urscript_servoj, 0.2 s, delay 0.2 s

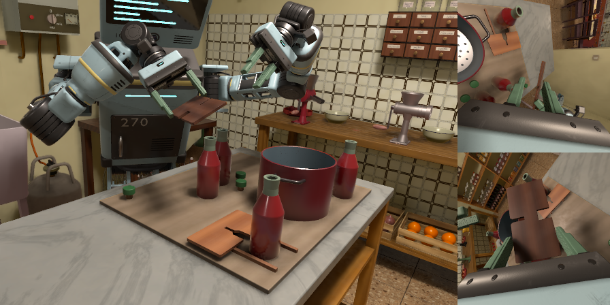R joints 110 11 -46 106 -128 97 77, 556 26 256, 61 46 -65, 12 -86 -49, 86. L joints 132 39 -63 77 -71 80 50, 622 165 327, 33 -67 -67, -3 -71 70, 35. Torso joints 353. Base. Camera 1361 -171 393, -89 35 -30, 35 94 6
servoj([1.9138, 0.1837, -0.7950, 1.8486, -2.2424, 1.6940, 1.3405]) # right
rq_move(56) # right
servoj([2.3007, 0.6844, -1.0961, 1.3387, -1.2450, 1.3940, 0.8776]) # left
rq_move(174) # left
set_torso([0.353])
set_base([0.000, 0.000, 0.0000])

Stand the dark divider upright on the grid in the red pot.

servoj([2.0043, 0.0563, -0.7736, 1.7126, -2.3180, 1.6845, 1.5006]) # right
rq_move(79) # right
servoj([2.2813, 0.6806, -1.0386, 1.3711, -1.2087, 1.3038, 0.9086]) # left
set_base([0.000, 0.000, 0.0001])
